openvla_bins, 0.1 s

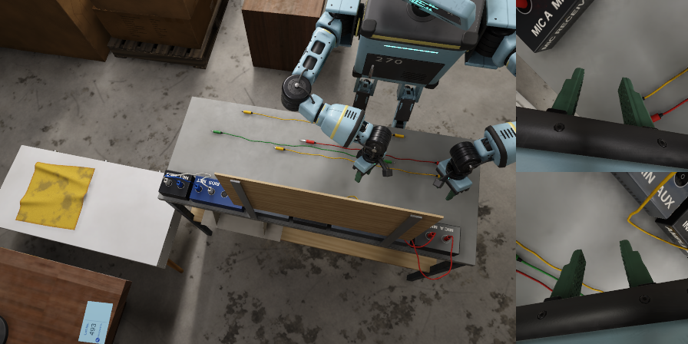R 384 11 1368, 0 54 84, -77 54 -35, 44. L 658 67 1315, 11 55 83, -34 -76 55, 44. Base. Camera 1441, -11 -35 -93

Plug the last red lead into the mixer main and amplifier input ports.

119 118 133 138 116 125 101 129 119 132 132 142 129 101 128 128 128
